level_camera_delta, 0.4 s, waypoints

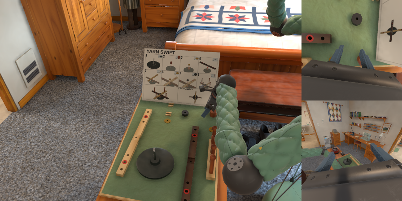R 394 296 1143, -78 7 -62, -61 -28 74, 110. L 229 891 1004, -35 92 16, 42 0 91, 50. Camera 964, -4 62 78, 100 6 0

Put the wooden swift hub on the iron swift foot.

R500500501500500500500 L556502532499500499500
